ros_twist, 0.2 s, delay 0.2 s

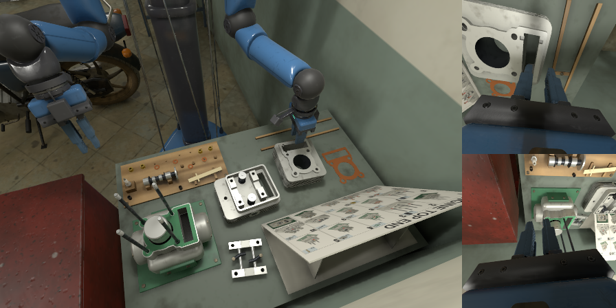R 448 -198 276, 39 16 -91, -39 92 0, 17. L 367 366 94, -1 12 -99, -100 -6 0, 25. Base. Camera 803 72 714, -54 9 -84, 15 99 1

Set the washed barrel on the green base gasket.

right_twist: {linear: {x: 0.000, y: 0.000, z: 0.000}, angular: {x: 0.00, y: 0.00, z: 0.00}}
right_gripper: {position: 0.017}
left_twist: {linear: {x: 0.002, y: 0.001, z: -0.053}, angular: {x: 0.00, y: 0.00, z: 0.00}}
left_gripper: {position: 0.025}
cmd_vel: {linear: {x: 0.000, y: 0.000}, angular: {z: 0.00}}
